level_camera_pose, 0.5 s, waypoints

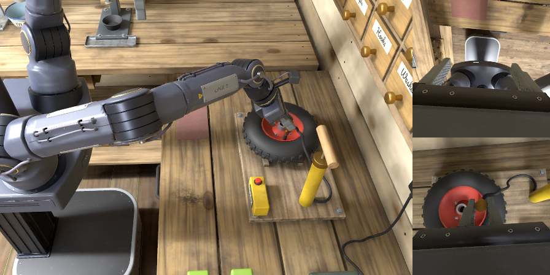R 239 762 728, 60 80 5, 8 0 -100, 21. L -138 455 814, 0 100 0, 5 0 -100, 110. Camera 901, 1 75 66, 100 -2 0
R560690432560580505508500400021 L466614454500600500505500400110

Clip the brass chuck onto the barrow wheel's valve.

R560694435560580505508500400000
